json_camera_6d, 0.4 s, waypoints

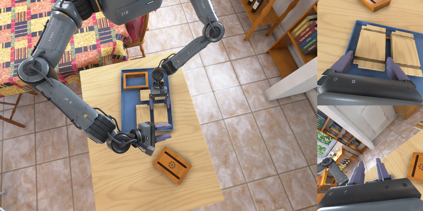R 36 105 719, 84 -11 53, -1 97 22, 34. L 8 5 1100, 6 90 43, -100 7 -2, 93. Base. Camera 1079, 0 -30 -95
{"right": {"position": [0.036, 0.105, 0.719], "rotation": [0.536, 0.195, -0.821, -0.013, 0.975, 0.224], "gripper": 0.034}, "left": {"position": [0.008, 0.005, 1.100], "rotation": [0.045, 0.427, -0.903, -0.997, 0.070, -0.017], "gripper": 0.093}, "base": [0.000, 0.000, 0.000]}

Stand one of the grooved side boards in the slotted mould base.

{"right": {"position": [0.038, 0.104, 0.722], "rotation": [0.536, 0.195, -0.821, -0.013, 0.975, 0.224], "gripper": 0.034}, "left": {"position": [0.009, 0.003, 1.095], "rotation": [0.051, 0.428, -0.902, -0.997, 0.067, -0.024], "gripper": 0.075}, "base": [0.000, 0.000, 0.000]}
